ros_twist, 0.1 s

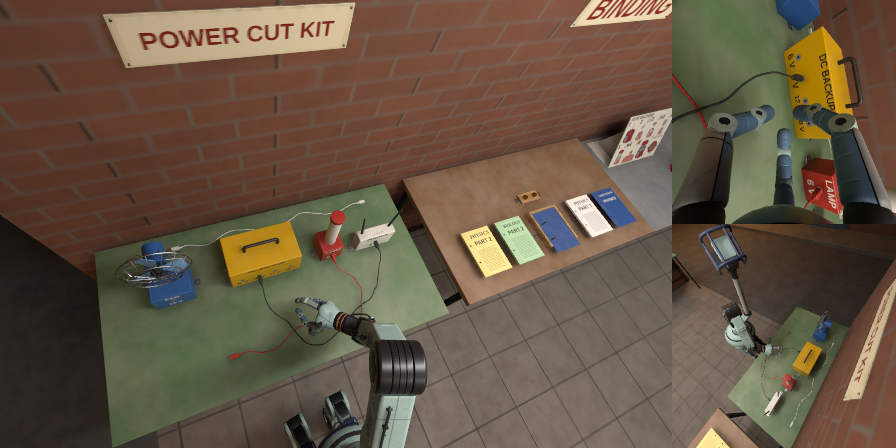R 456 -41 114, 72 48 -50, 68 -61 40, 26, tips 0 -21 147, 18 10 147, -18 10 147. Base. Camera 232 159 1256, 35 -35 -87, -45 -88 17

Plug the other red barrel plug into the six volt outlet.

twist: {linear: {x: -0.061, y: 0.194, z: -0.022}, angular: {x: -0.01, y: 0.02, z: 0.76}}
gripper: {position: 0.026}
thumb: {thumb_x: 0.000, thumb_y: 0.000, thumb_z: 0.000}
index: {index_x: 0.000, index_y: 0.000, index_z: 0.000}
middle: {middle_x: 0.000, middle_y: 0.000, middle_z: 0.000}
cmd_vel: {linear: {x: 0.000, y: 0.000}, angular: {z: 0.00}}
